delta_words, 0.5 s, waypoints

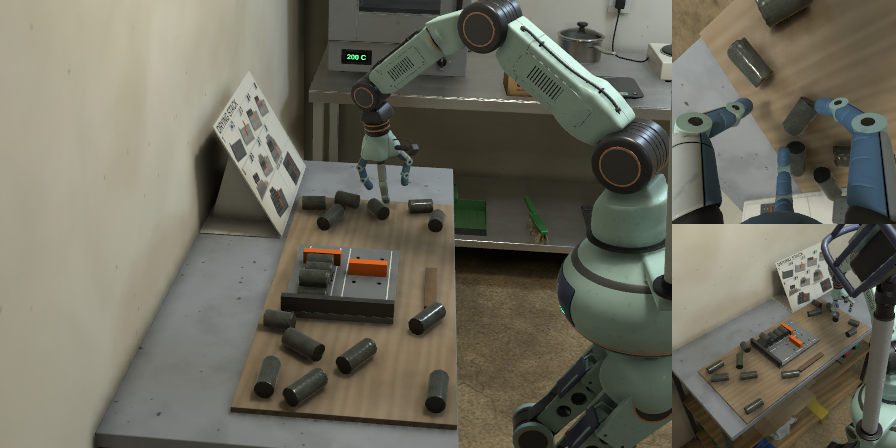R 136 910 2035, 18 98 9, -88 20 -43, 79, tips 0 -48 147, 41 24 147, -41 24 147. Base. Camera 993, 1 44 90, 100 -2 0

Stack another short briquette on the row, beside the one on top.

R left 3 down 31 away 1 tipaway 0 close 10t500505500i496498500m504498500
